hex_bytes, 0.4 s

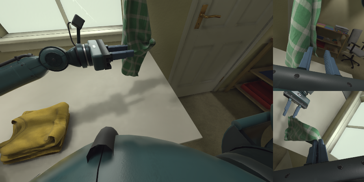R -4 -64 417, -49 85 21, -79 -53 31, 2. L -29 177 340, 91 10 41, 41 -1 -91, 30. Base. Head -14 48. Camera 1224, 0 75 66, 100 0 0

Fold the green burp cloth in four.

800800800800800800FFF80A7838268EA7F0800BAF800800800800800
